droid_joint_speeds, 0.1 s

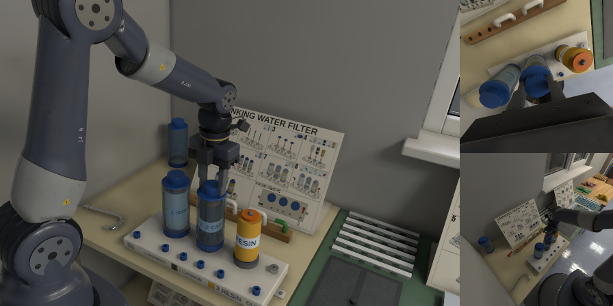R joints 14 23 96 0 61 -10, 443 -96 204, 0 0 -100, -6 -100 0, 43. Torso joints 465. Base. Camera -217 -490 686, 79 42 -45, 50 -87 6

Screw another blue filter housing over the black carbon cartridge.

[0.02, 0.01, 0.00, 0.01, 0.01, 2.15, 0.70, 0.000, 0.000, 0.000, 0.00]
